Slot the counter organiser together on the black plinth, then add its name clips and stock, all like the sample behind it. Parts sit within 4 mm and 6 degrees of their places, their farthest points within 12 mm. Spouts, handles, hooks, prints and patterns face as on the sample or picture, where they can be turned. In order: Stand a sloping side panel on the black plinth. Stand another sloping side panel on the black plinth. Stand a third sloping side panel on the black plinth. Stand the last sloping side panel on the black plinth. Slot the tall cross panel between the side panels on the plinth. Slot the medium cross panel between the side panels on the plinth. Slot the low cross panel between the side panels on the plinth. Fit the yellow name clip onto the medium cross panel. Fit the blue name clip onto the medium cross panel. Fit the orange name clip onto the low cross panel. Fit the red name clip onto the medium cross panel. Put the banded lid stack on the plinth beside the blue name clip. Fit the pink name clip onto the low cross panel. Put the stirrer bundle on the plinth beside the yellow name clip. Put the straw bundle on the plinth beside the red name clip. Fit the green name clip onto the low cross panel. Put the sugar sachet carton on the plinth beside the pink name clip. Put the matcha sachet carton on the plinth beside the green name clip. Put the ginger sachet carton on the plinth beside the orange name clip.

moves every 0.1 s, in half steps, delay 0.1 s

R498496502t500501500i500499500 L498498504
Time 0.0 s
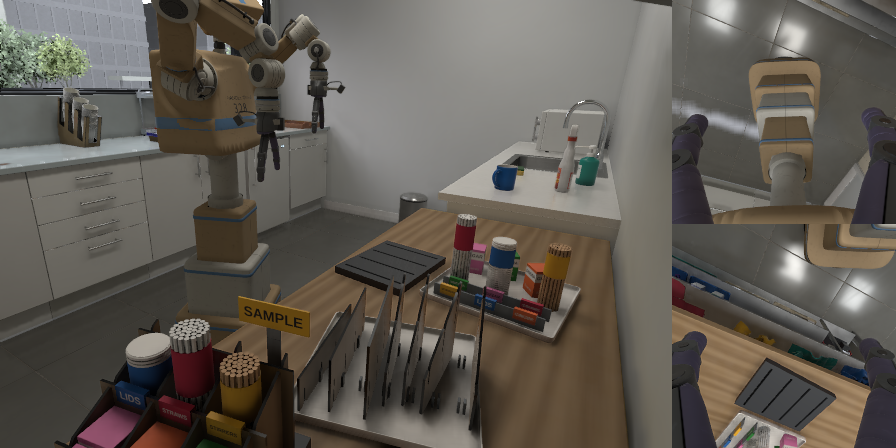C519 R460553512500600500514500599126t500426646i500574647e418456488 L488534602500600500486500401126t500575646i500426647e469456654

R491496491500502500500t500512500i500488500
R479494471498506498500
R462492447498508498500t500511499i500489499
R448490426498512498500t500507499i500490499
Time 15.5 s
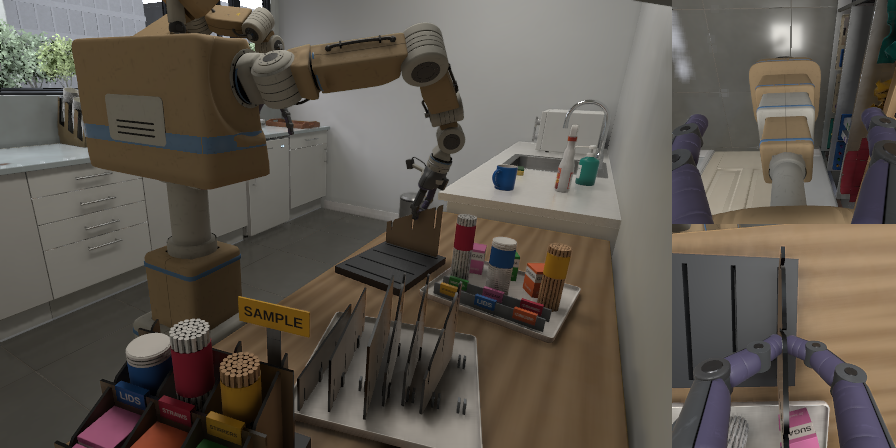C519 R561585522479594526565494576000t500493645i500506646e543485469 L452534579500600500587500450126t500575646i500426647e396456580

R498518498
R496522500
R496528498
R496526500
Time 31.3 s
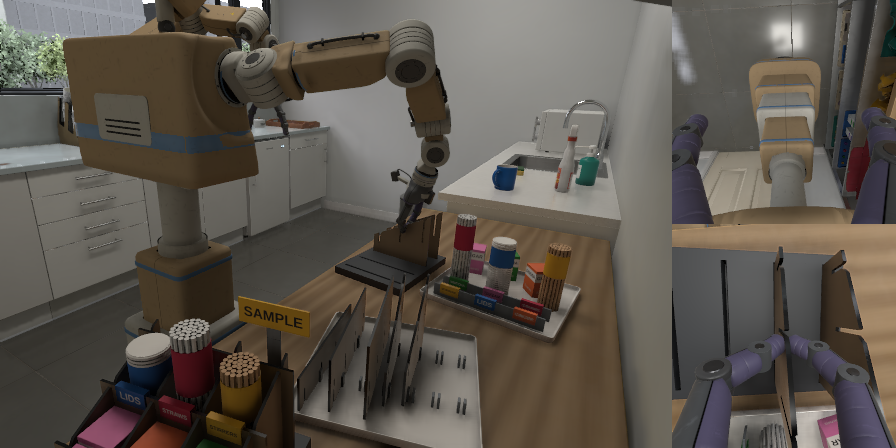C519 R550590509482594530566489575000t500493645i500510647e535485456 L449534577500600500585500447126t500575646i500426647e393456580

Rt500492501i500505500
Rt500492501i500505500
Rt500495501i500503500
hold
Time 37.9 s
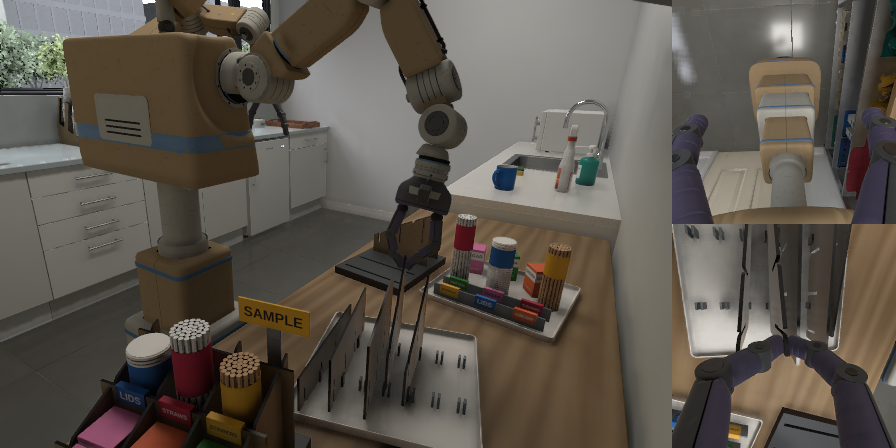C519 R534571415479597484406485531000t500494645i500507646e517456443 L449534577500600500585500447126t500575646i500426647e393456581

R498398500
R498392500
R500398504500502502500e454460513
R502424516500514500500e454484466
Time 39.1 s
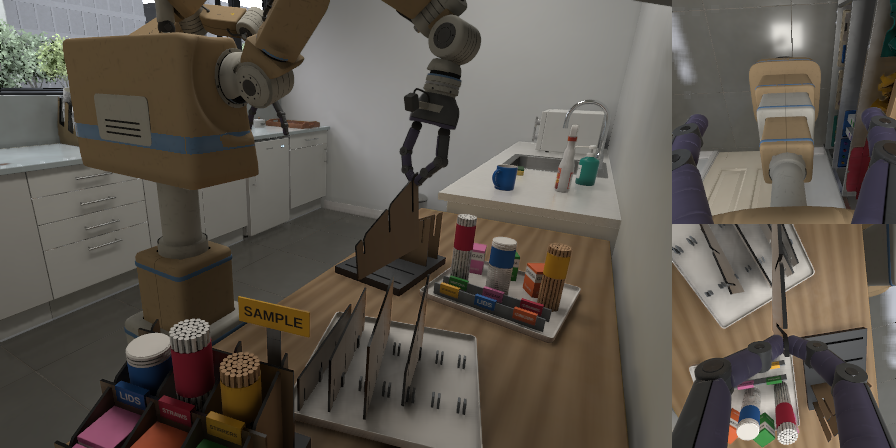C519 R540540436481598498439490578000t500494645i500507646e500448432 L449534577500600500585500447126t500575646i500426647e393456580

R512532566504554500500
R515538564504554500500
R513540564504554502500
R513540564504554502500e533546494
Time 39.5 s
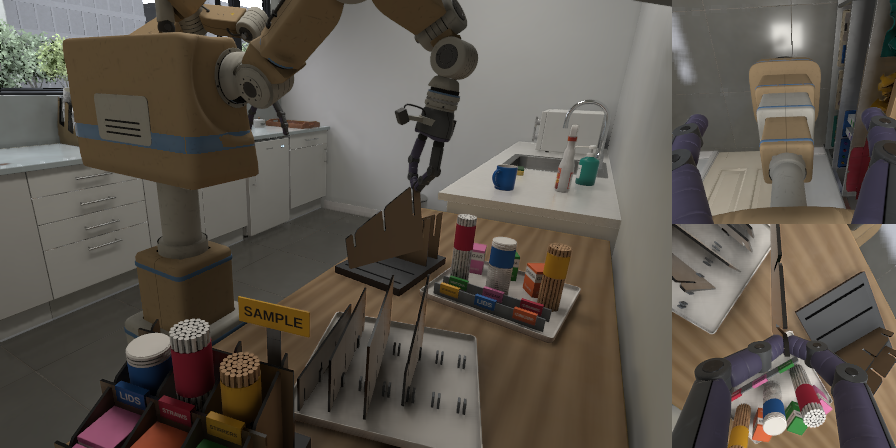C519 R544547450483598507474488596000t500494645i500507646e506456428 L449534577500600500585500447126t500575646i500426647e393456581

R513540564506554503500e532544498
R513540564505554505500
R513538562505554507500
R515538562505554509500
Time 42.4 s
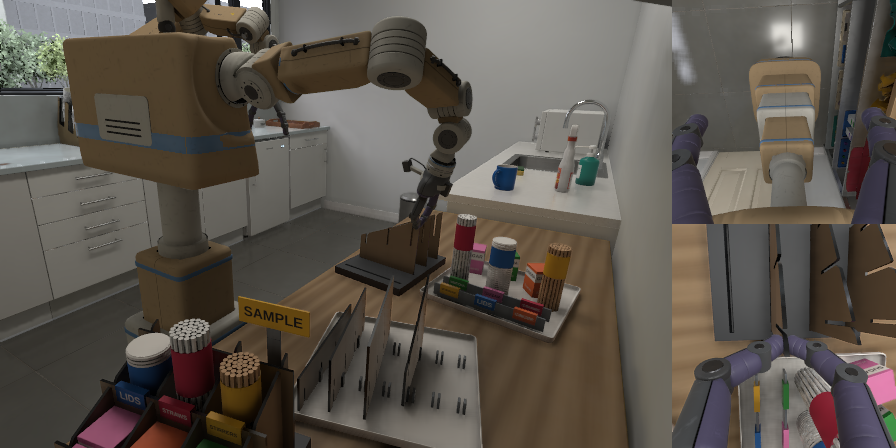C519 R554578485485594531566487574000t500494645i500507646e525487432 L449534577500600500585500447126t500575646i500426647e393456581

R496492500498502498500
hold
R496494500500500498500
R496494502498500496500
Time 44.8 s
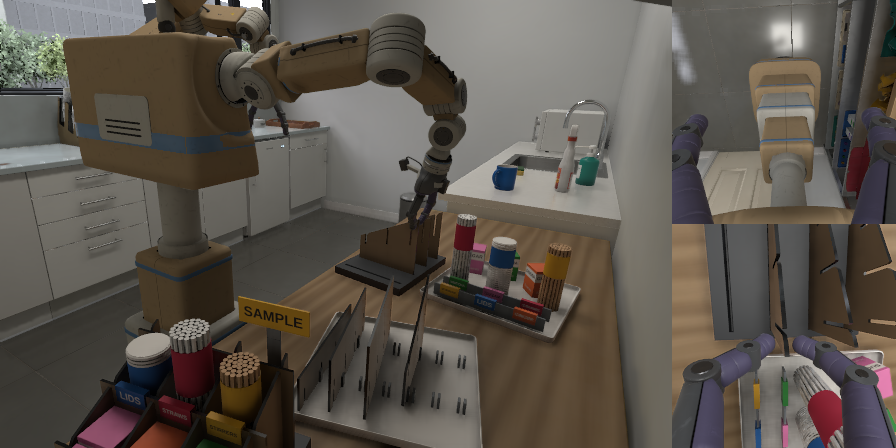C519 R553578486487595529566486573014t500484646i500515646e524486431 L449534577500600500585500447126t500575646i500426647e393456581

R476510517496498500500
R471512521
R469512521498500500500
R471512521496500500500
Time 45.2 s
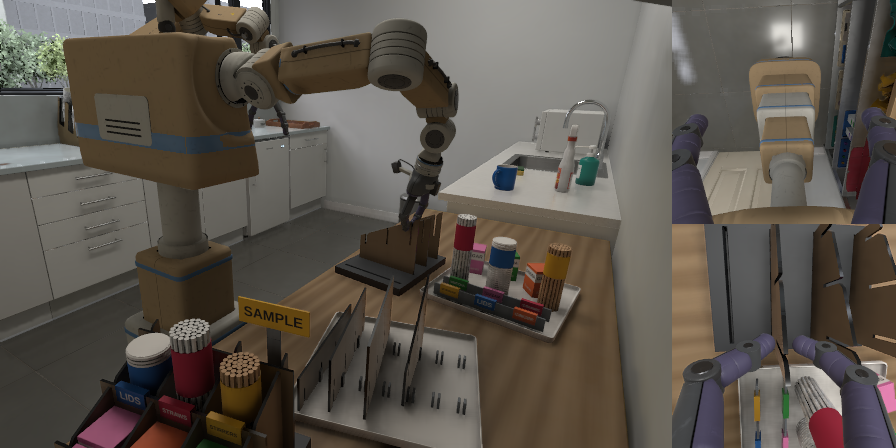C519 R549580489487595527566488574014t500484646i500515646e525488432 L449534577500600500585500447126t500575646i500426647e393456581

R471512521
R469514521496498500500
R469514521
R471512521498500502500
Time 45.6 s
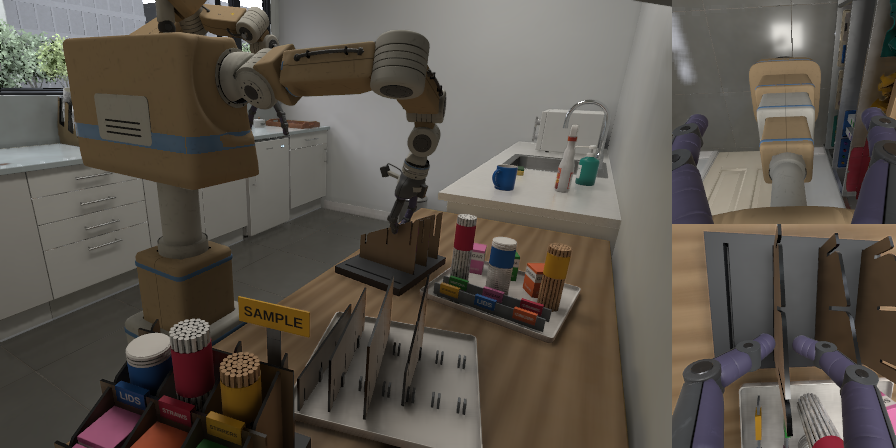C519 R543584494487596524565490575014t500484646i500515646e527492434 L449534577500600500585500447126t500575646i500426647e393456581

R469512521496500502500
R471512521
R476510517498498500500
R483504510
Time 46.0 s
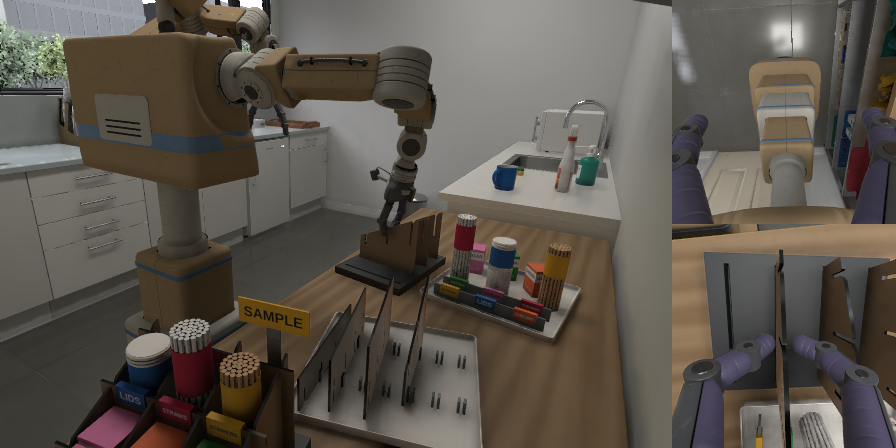C519 R537587499486597522565492575014t500484646i500515646e529497437 L449534577500600500585500447126t500575646i500426647e393456581

hold
hold
Rt500505500i500496500
hold
Rt500505500i500496500
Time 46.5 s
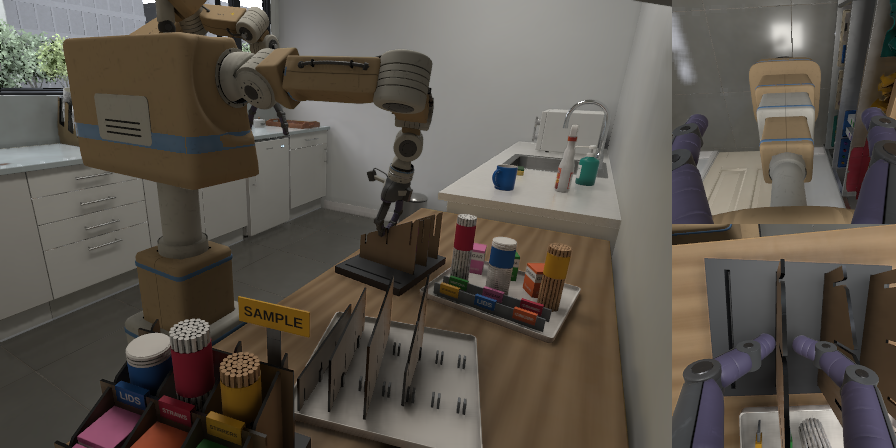C519 R536588500486597522565492576013t500485646i500514646e529498438 L449534577500600500585500447126t500575646i500426647e393456581

Rt500505500i500496500
Rt500505500i500496500
Rt500505500i500496500
Rt500505498i500493497
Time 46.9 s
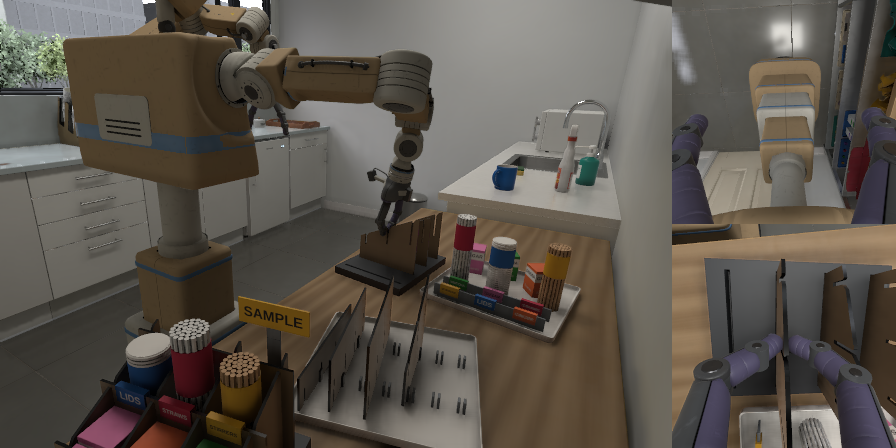C519 R536588500486597522565492576002t500492646i500510647e529498438 L449534577500600500585500447126t500575646i500426647e393456581

Rt500516491i500476487
Rt500525483i500462474
Rt500528480i500459469
Rt500528481i500459469
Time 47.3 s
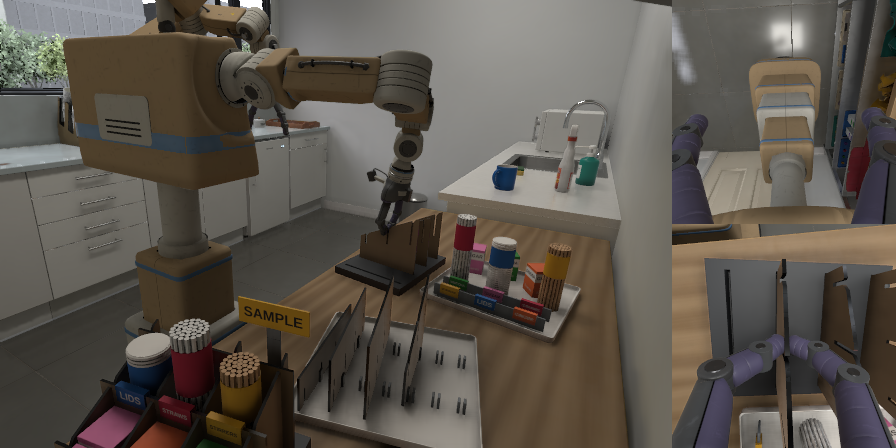C519 R536588500486597522565492576000t500495645i500508646e529498438 L449534577500600500585500447126t500575646i500426647e393456581

Rt500527482
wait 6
R496490498
R496488498502500498500
R496490498
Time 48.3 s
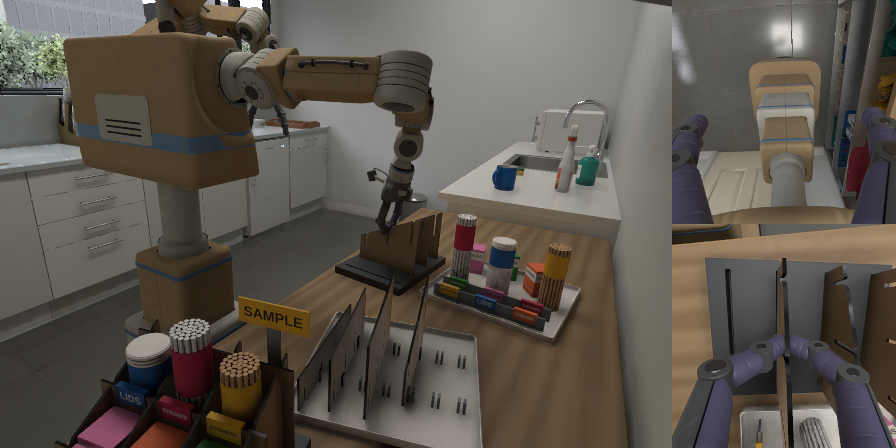C519 R536588499486597522565492576000t500495645i500508646e529498438 L449534577500600500585500447126t500575646i500426647e393456581

R494494497500500496500
hold
R496498498500500498500
R498504498
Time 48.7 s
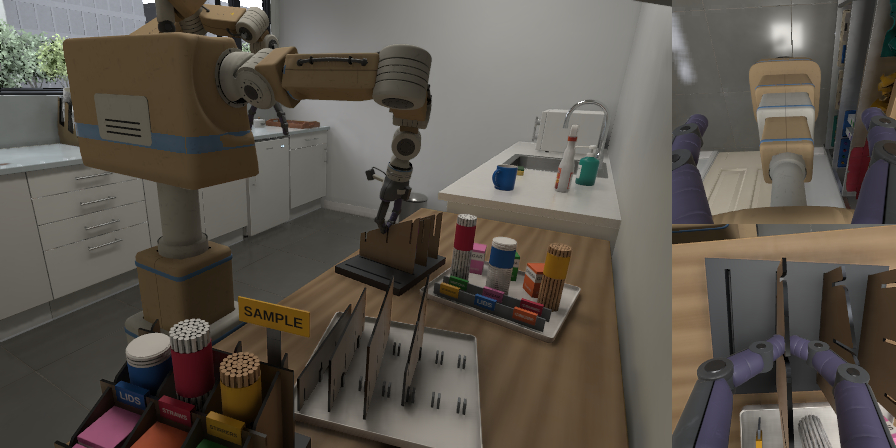C519 R536587499488597523564490576000t500495645i500508646e529496437 L448534577500600500585500447126t500575646i500426647e393456581

R496510498
R496518500
R496524498
R496528498
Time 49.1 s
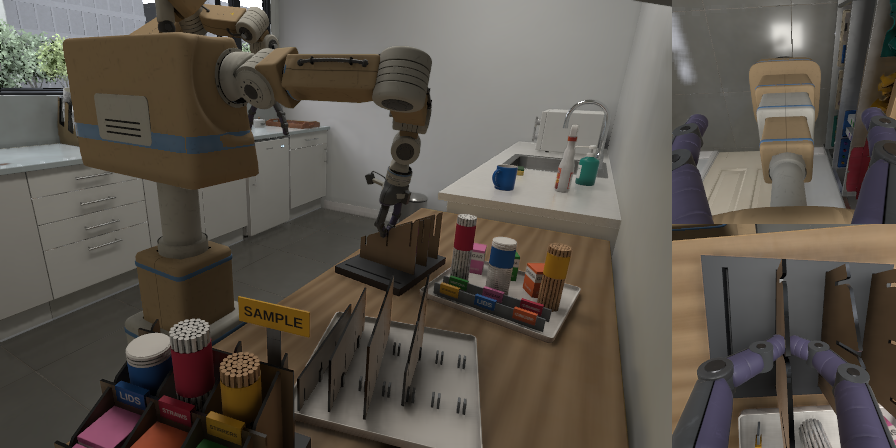C519 R536590499488597523564490576000t500495645i500508646e529497437 L448534577500600500585500447126t500575646i500426647e393456581

R498526498
R496522496
R496518496
R496508496
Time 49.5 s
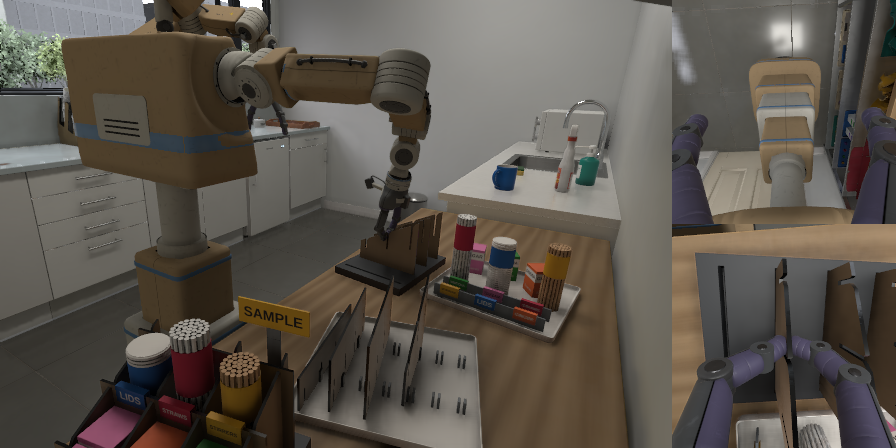C519 R536592499489597524564489576000t500496644i500509645e529499438 L448534577500600500585500447126t500575646i500426647e394456580

R496498496
R496498496
hold
Ri500459471
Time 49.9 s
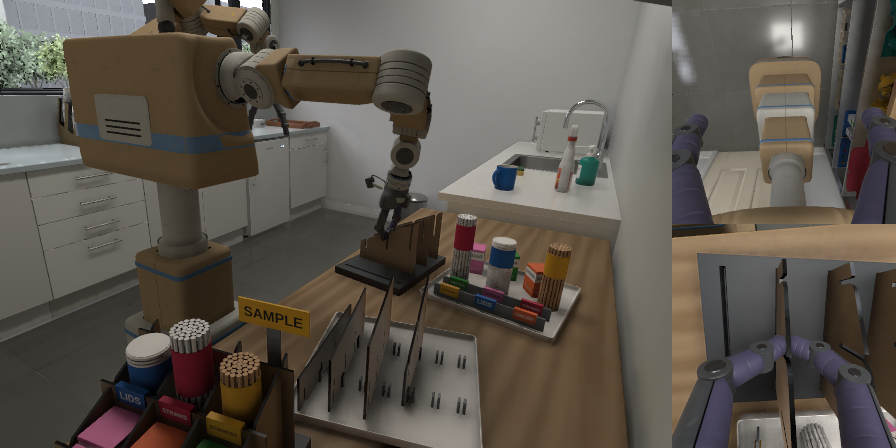C519 R536592499488597523564490576000t500496644i500509645e529498437 L449534577500600500585500447126t500575646i500426647e394456580

hold
Rt500520488i500467480
Rt500507497i500488495
Rt500499500i500501500
Rt500497500i500503500
R498500498t500496500i500504500
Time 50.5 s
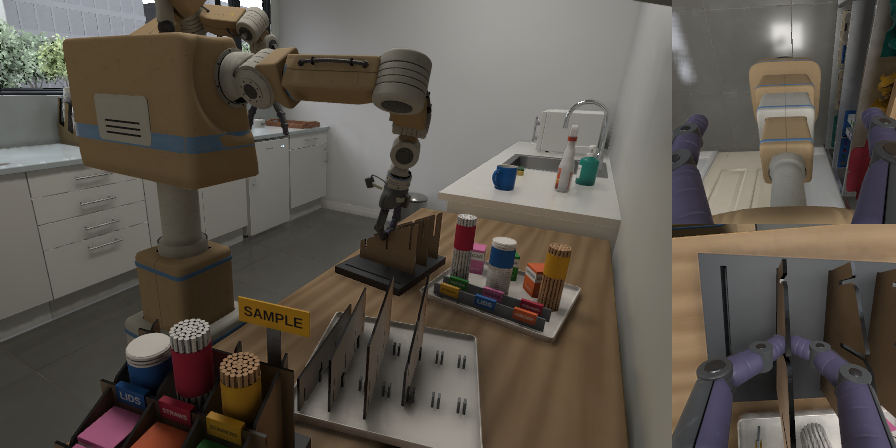C519 R536592499488597523564490576000t500495645i500510646e529498437 L449534577500600500585500447126t500575646i500426647e393456580

hold
hold
R496496500t500496500
Rt500495501
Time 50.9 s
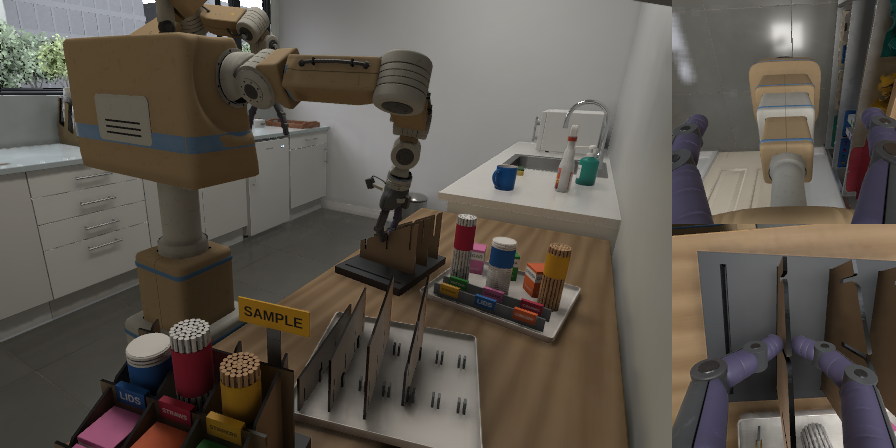C519 R536592499488597523564490576006t500491645i500514646e529498437 L449534577500600500585500447126t500575646i500426647e393456580

Rt500495501
Ri500501501
Rt500498501
R496492500
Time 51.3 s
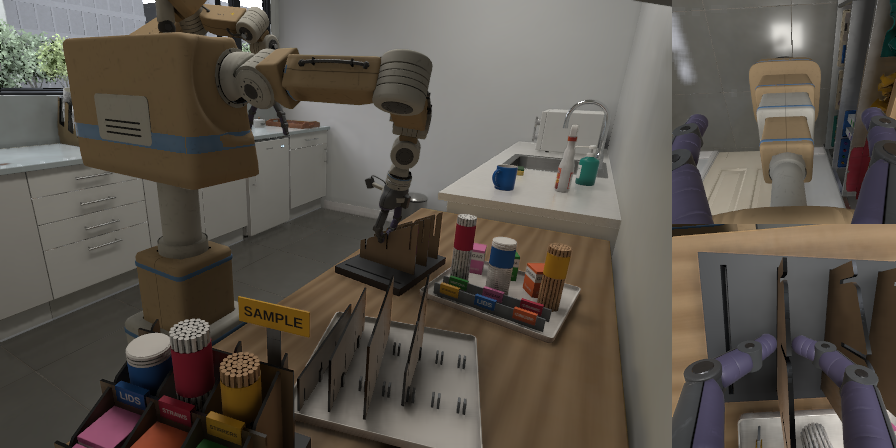C519 R536592499488597523564490576013t500486646i500515646e529498437 L449534577500600500585500447126t500575646i500426647e393456581

R496474500
R498454498
R499438490500494498500
R499430478500486496500
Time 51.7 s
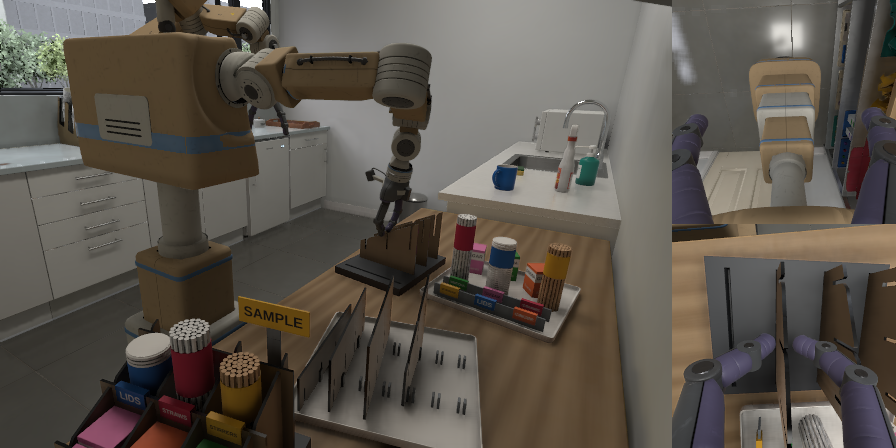C519 R536586499489597523564490576014t500485646i500515647e528496436 L449534577500600500585500447126t500575646i500426647e393456581

R500446452501470492500
R505462426499454488500
R507474406498442486500
R506482398498436486500e456440467
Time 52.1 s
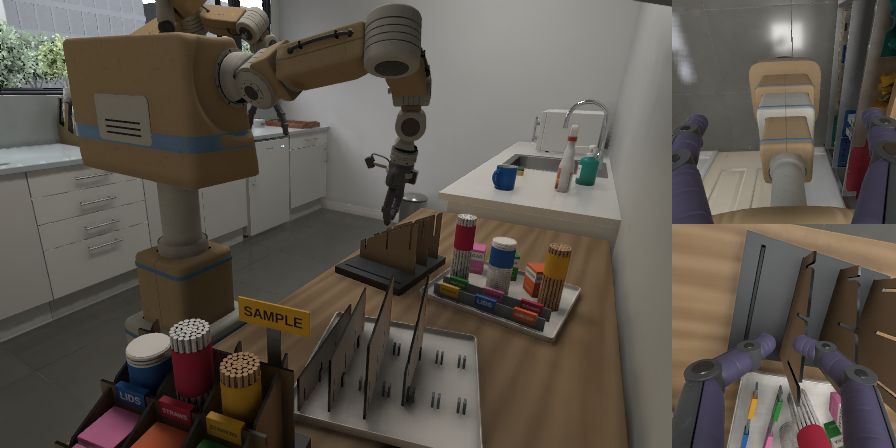C519 R537575486490598520540486590014t500485646i500515647e523483430 L449534577500600500585500447126t500575646i500426647e393456581

R506486396498434486500e457450473
R508486398498436486500
R508486396495434487500
R508486396495434487500
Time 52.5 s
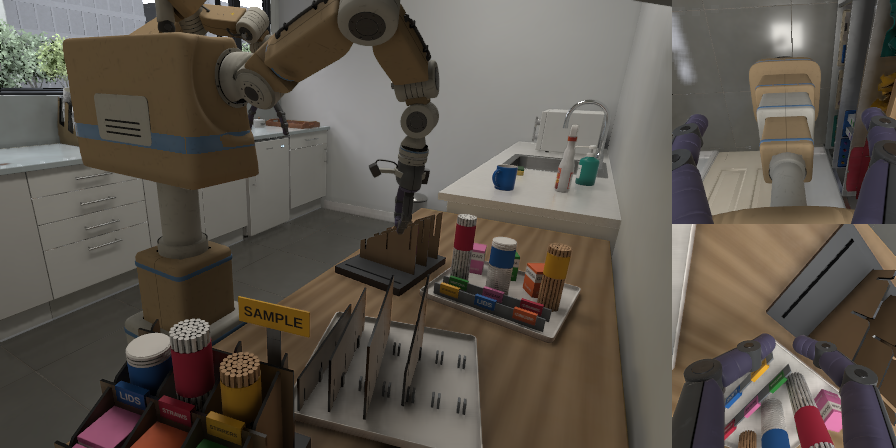C519 R539573463493599514492485599014t500485646i500515647e512470424 L449534577500600500585500447126t500575646i500426647e393456581

R506486396495432487500
R508484396493432489500
R508484396493432491500
R508486396493434491500
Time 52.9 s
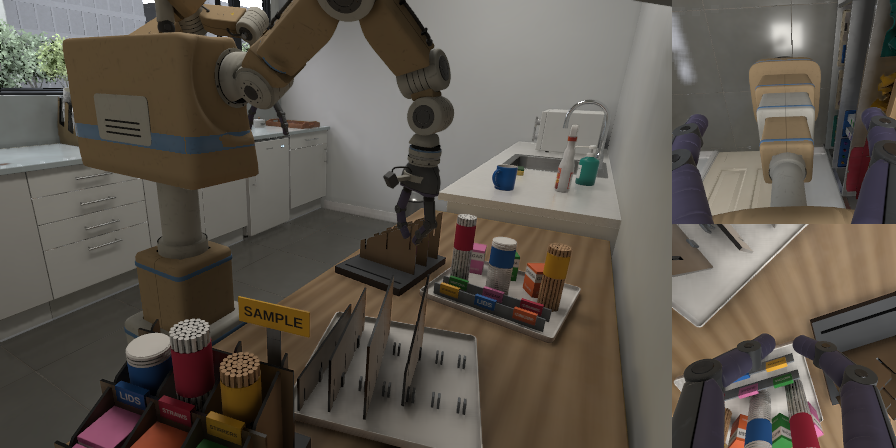C519 R542570440496600508443491582014t500485646i500515647e505462422 L448534577500600500585500447126t500575646i500426647e393456581

R508486398493434493500
R505486404493438493500
R505488426495450495500
R502492448494464497500
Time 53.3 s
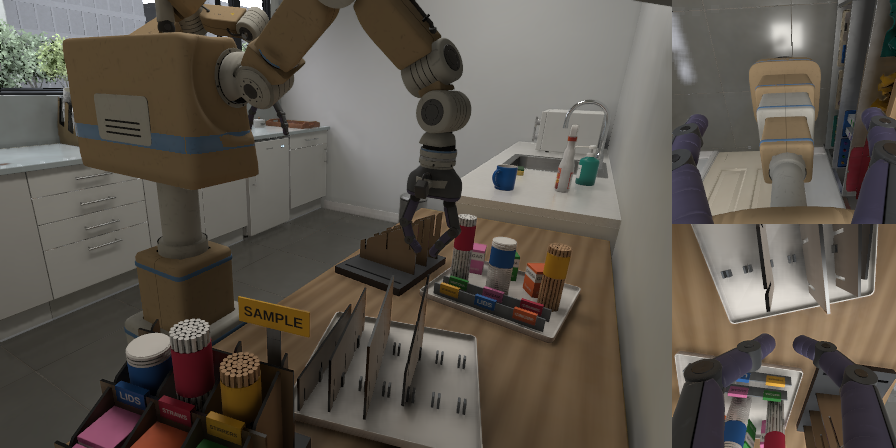C519 R544568419498600502412498547014t500485646i500515647e502458423 L449534577500600500585500447126t500575646i500426647e393456581

R499494472496480498500
hold
hold
hold
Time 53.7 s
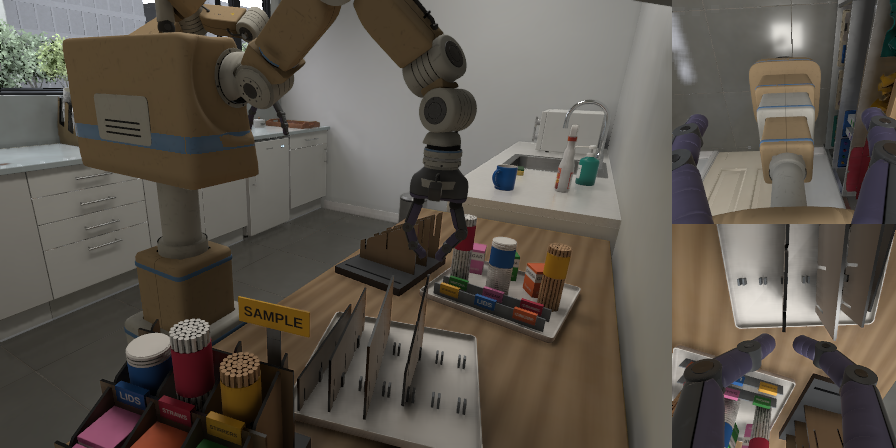C519 R544567413499600500407499536014t500485646i500515647e502458423 L449534577500600500585500447126t500575646i500426647e393456581

hold
hold
R498498500
R498500500
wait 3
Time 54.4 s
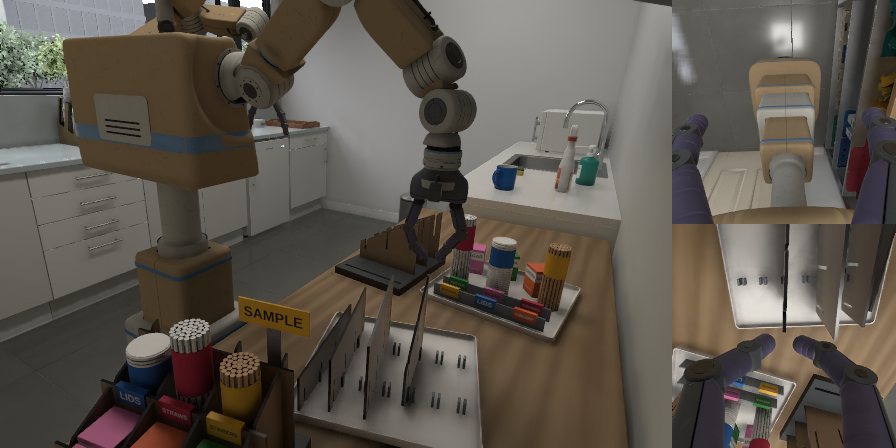C519 R544568413499600500407499536014t500485646i500515647e502458423 L449534577500600500585500447126t500575646i500426647e393456581

R496516502
R496534502
R496542500
R498538500
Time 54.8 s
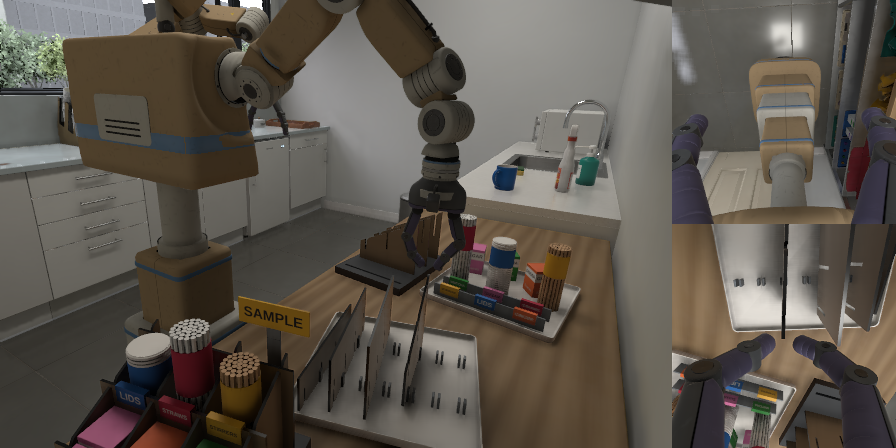C519 R544573414499600500407499536014t500485646i500515647e504461423 L448534577500600500585500447126t500575646i500426647e393456581

R496532500
R496524500
R496512502
hold
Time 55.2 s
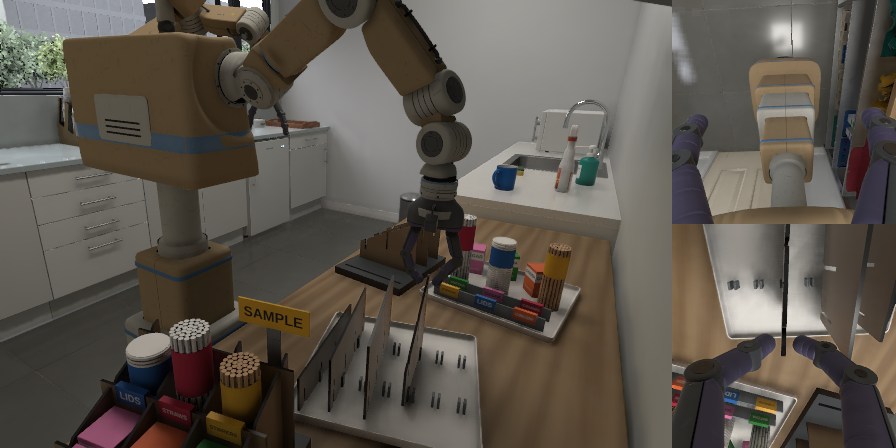C519 R544580414499600500407499536014t500485646i500515647e507466422 L449534577500600500585500447126t500575646i500426647e393456581

hold
Rt500506500i500494500
hold
Rt500506500i500494500
Rt500506500i500494500
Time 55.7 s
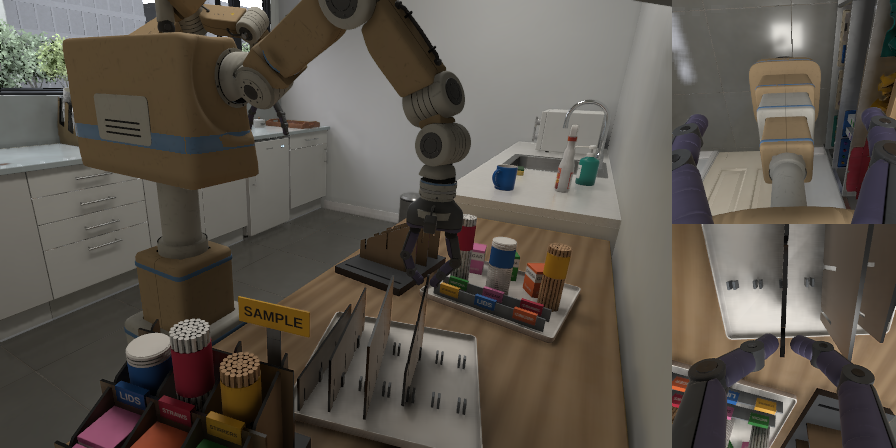C519 R544580414499600500407499536007t500489646i500512647e507466421 L449534577500600500585500447126t500575646i500426647e393456581

R498498500t500501500i500494500
R496506500t500505497i500494497
R496514500t500515491i500478487
R496518500t500526484i500465475
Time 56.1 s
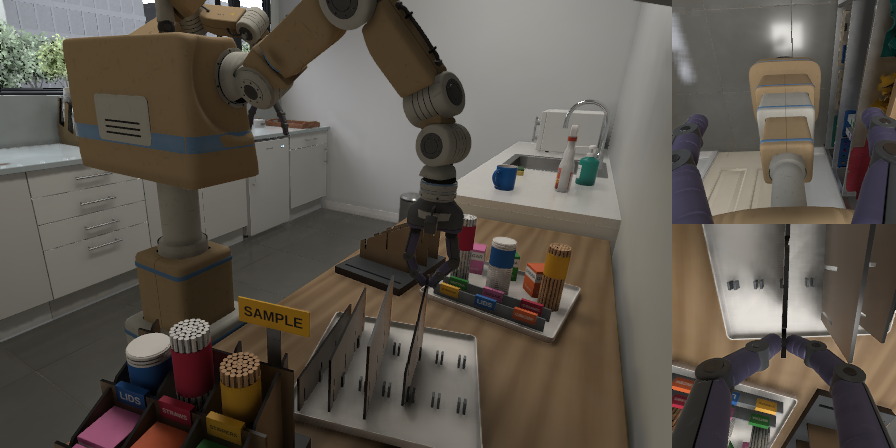C519 R544581414499600500407500536000t500491647i500507647e507466421 L448534577500600500585500447126t500575646i500426647e393456581

R498520500t500529481i500461470
R498520502
R497518506498500502500
R499518508496500502500t500527483i500461472
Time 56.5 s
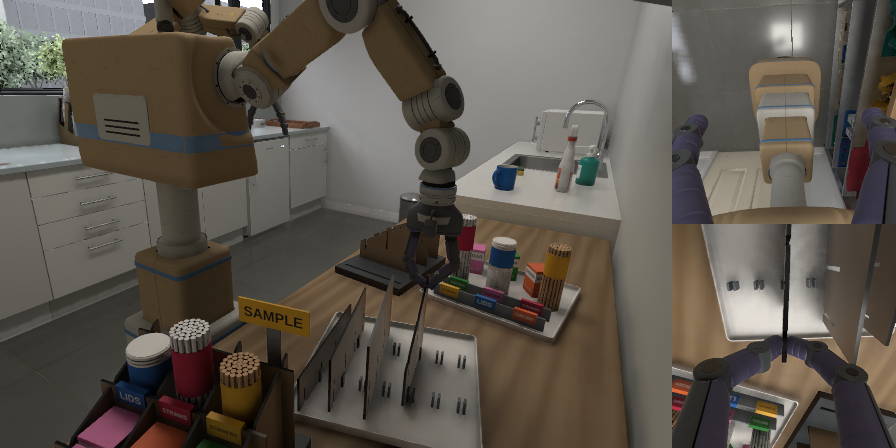C519 R544582414500600499407500536000t500494644i500507645e508468421 L448534577500600500585500447126t500575646i500426647e394456580

R499518510496500502500
R499516512498500502500
R500518514498500504500
R500518514
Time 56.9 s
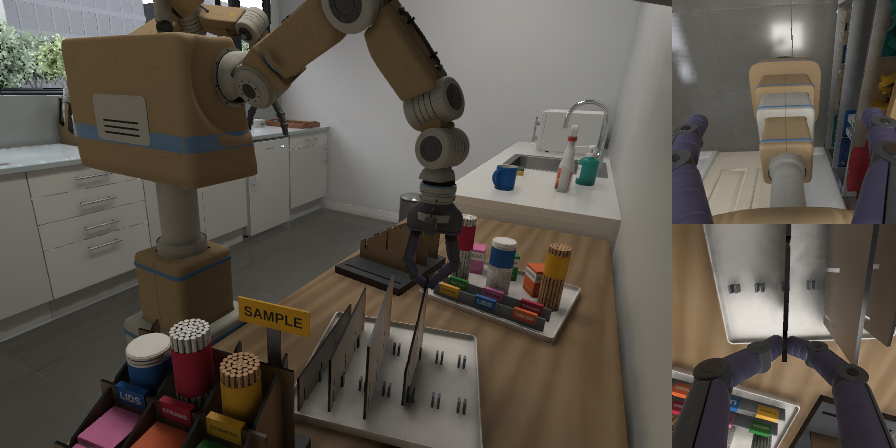C519 R545582414499600495407501537000t500494644i500507644e509468422 L448534577500600500585500447126t500575646i500426647e394456580

R500518516500498502500
R500518516498498502500
R500518516498500502500
R501518512498500502500
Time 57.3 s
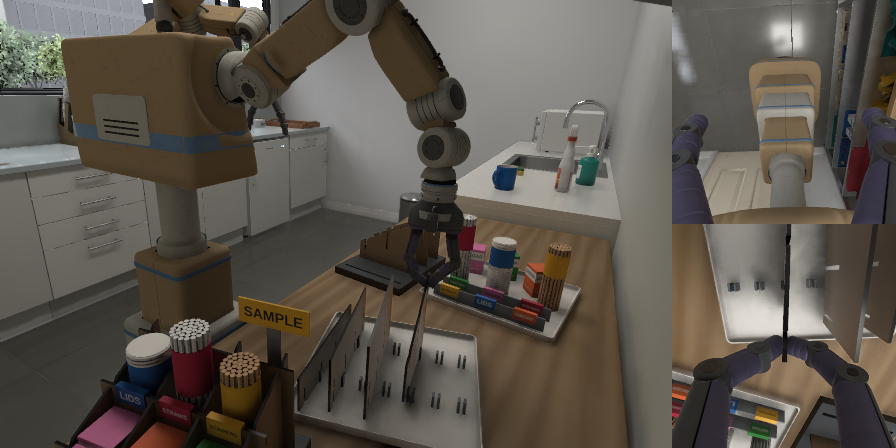C519 R545582416498600493407500536000t500494644i500507644e511468424 L448534577500600500585500447126t500575646i500426647e394456580

R499518510498498502500
R501518512498498502500
R500518514498500502500
R500518516500500502500
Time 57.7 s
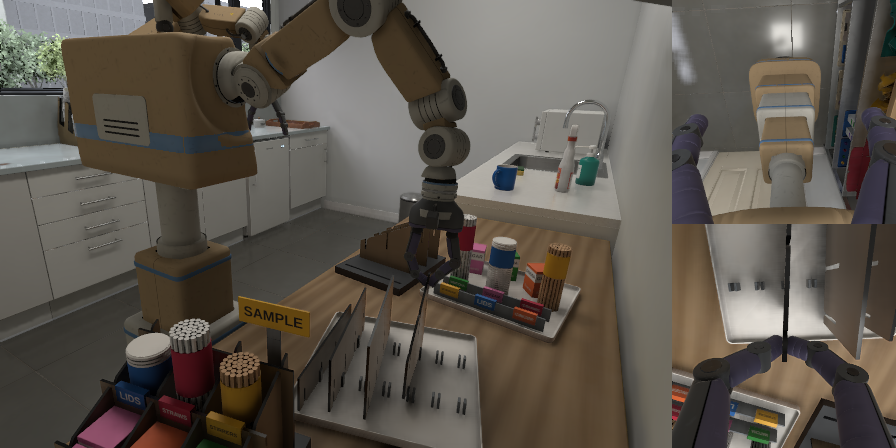C519 R545582417497599489407501536000t500494644i500507644e512468425 L448534577500600500585500447126t500575646i500426647e394456580

R499518512498500502500
R501518512498498502500
R499516510498498504500
R499516510498500502500
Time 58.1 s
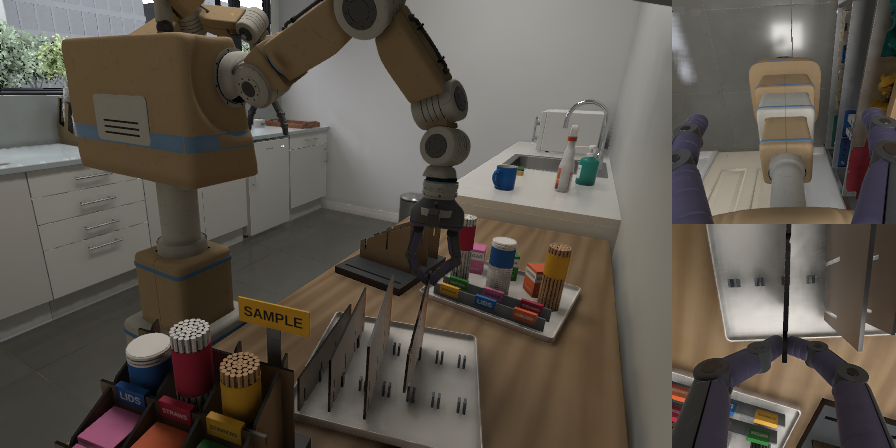C519 R546582419496599487407501536000t500494644i500507644e514469426 L448534577500600500585500447126t500575646i500426647e394456580

R499516512
R497516508500500502500
hold
hold
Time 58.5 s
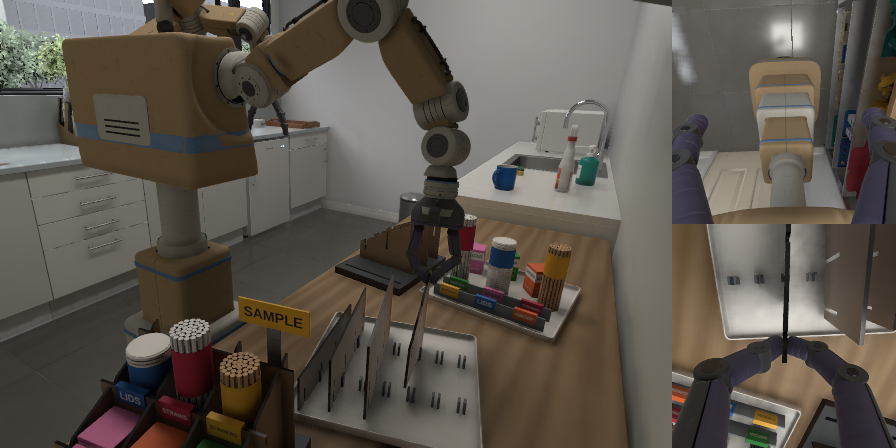C519 R547583420494599485407500537000t500494644i500507644e515470427 L448534577500600500585500447126t500575646i500426647e394456580

hold
R496508500498500502500
R496500500496500502500
R496494500
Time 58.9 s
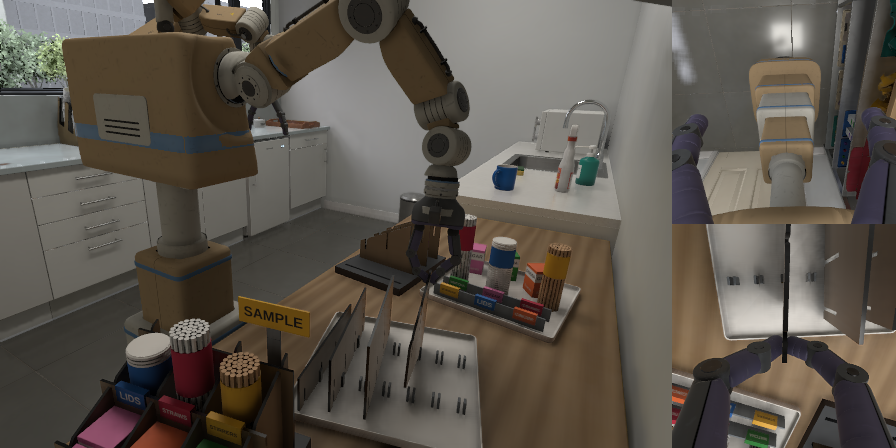C519 R547582420494599484407500537000t500494644i500507645e515470427 L448534577500600500585500447126t500575646i500426647e394456580

R494490499500498500500
R494490499
R494492501500498500500
R494494503500496500500
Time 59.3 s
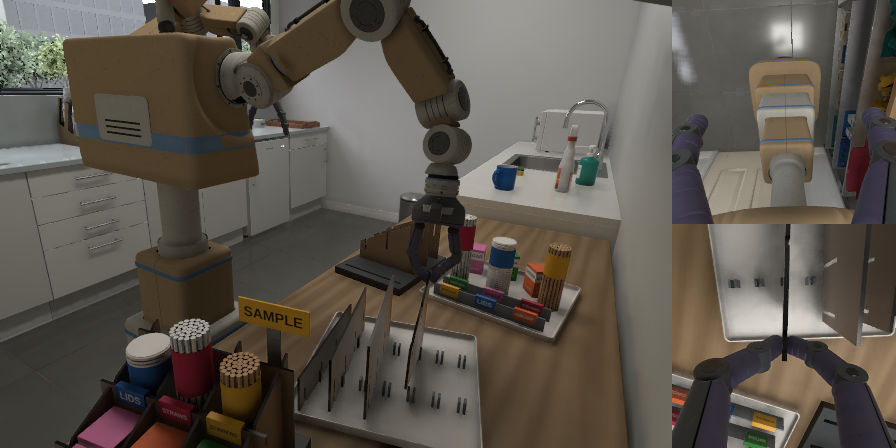C519 R547581420493598483407500536000t500493644i500507645e515469427 L449534577500600500585500447126t500575646i500426647e393456580

hold
R496496500500498500500
R496496498500498500500
R496498498500498500500
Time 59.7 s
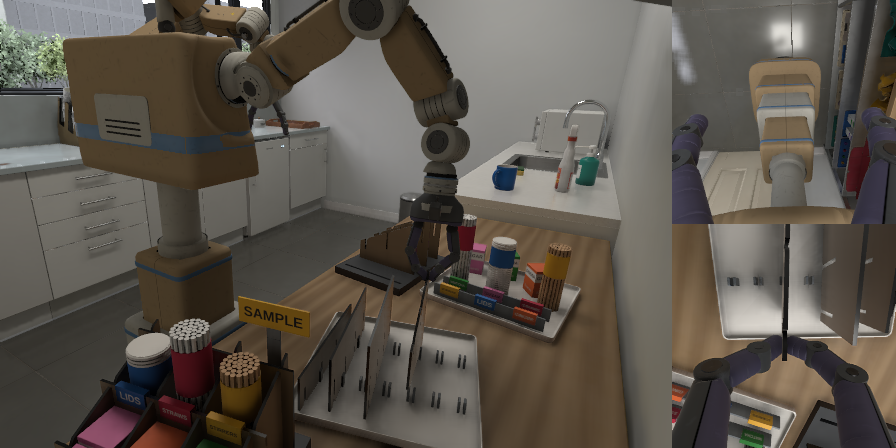C519 R546581420494598483406500534000t500493644i500507645e515468428 L449534577500600500585500447126t500575646i500426647e393456581

R494498497500498498500
R494496497502498498500
R495494495
R496496496502500500500
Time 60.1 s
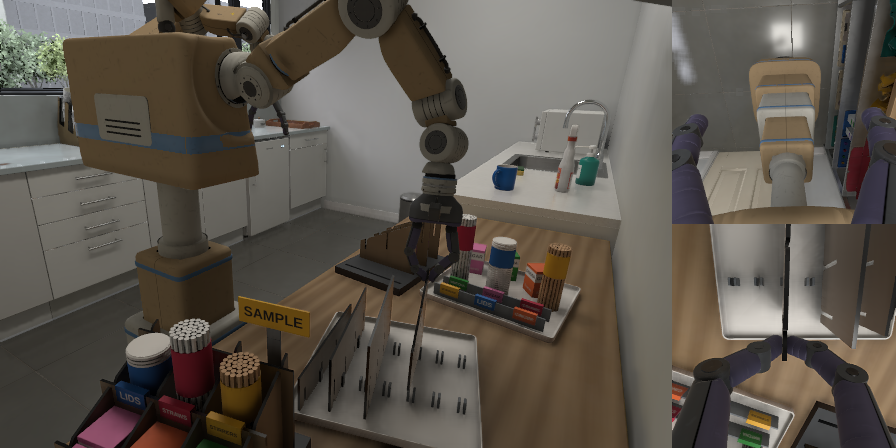C519 R546581420494599484405500532000t500493644i500507645e514468427 L449534577500600500585500447126t500575646i500426647e393456581

R496496496502500498500
R496496498502500498500
hold
hold
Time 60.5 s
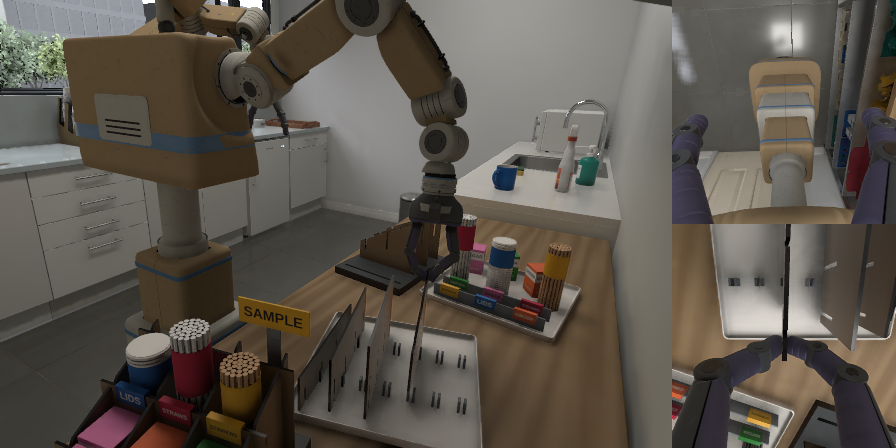C519 R546581419495599485405500532000t500493644i500507645e513467427 L449534577500600500585500447126t500575646i500426647e393456581

Rt500521488i500469480
Rt500508497i500488495
Rt500499500i500501500
Rt500497500i500503500
Rt500496499i500504499
